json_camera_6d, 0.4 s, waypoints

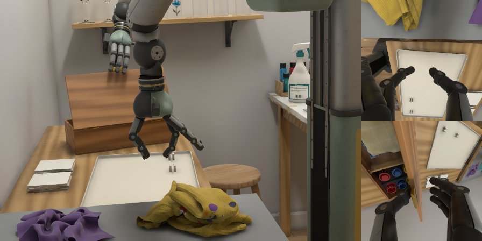R -223 -170 1978, -9 94 -33, 29 -29 -91, 34, tips 0 -27 145, 23 25 147, 0 25 146, -23 25 147. L -58 73 1351, 5 98 21, -100 6 -3, 30, tips 0 25 145, 23 -103 129, 0 -23 147, -23 -102 130. Base. Camera 511, -5 -98 -22
{"right": {"position": [-0.223, -0.170, 1.978], "rotation": [0.952, 0.176, 0.252, 0.295, -0.289, -0.911], "gripper": 0.034, "thumb": [0.000, -0.027, 0.145], "index": [0.023, 0.025, 0.147], "middle": [0.000, 0.025, 0.146], "ring": [-0.023, 0.025, 0.147]}, "left": {"position": [-0.058, 0.073, 1.351], "rotation": [0.043, 0.205, -0.978, -0.998, 0.063, -0.031], "gripper": 0.030, "thumb": [0.000, 0.025, 0.145], "index": [0.023, -0.103, 0.129], "middle": [0.000, -0.023, 0.147], "ring": [-0.023, -0.102, 0.130]}, "base": [0.000, 0.000, 0.000]}

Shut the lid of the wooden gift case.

{"right": {"position": [-0.230, -0.164, 2.002], "rotation": [0.950, 0.209, 0.230, 0.290, -0.324, -0.901], "gripper": 0.034, "thumb": [0.000, -0.027, 0.145], "index": [0.023, 0.025, 0.146], "middle": [0.000, 0.025, 0.146], "ring": [-0.023, 0.025, 0.147]}, "left": {"position": [-0.058, 0.073, 1.351], "rotation": [0.043, 0.207, -0.977, -0.998, 0.062, -0.031], "gripper": 0.031, "thumb": [0.000, 0.025, 0.145], "index": [0.023, -0.103, 0.129], "middle": [0.000, -0.023, 0.147], "ring": [-0.023, -0.103, 0.129]}, "base": [0.000, 0.000, 0.000]}
